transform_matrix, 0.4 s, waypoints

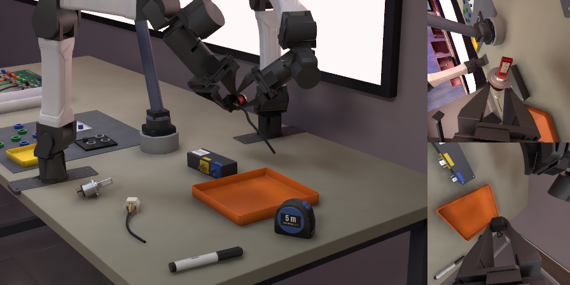R 333 9 1052, 24 59 -77, -3 80 60, 31. L 169 133 991, -37 -74 -57, 48 37 -79, 29. Camera 1586 -726 1441, -83 46 -32, 49 87 -2
right matrix: -0.969 -0.025 0.244 0.333 0.127 0.799 0.588 0.009 -0.210 0.601 -0.771 1.052; gripper: 0.031
left matrix: -0.795 0.483 -0.367 0.169 0.565 0.368 -0.739 0.133 -0.221 -0.795 -0.565 0.991; gripper: 0.029

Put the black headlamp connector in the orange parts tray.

right matrix: -0.877 -0.391 0.278 0.354 -0.199 0.823 0.531 -0.004 -0.437 0.411 -0.800 1.010; gripper: 0.022
left matrix: -0.795 0.484 -0.366 0.170 0.564 0.368 -0.739 0.133 -0.223 -0.794 -0.565 0.991; gripper: 0.019
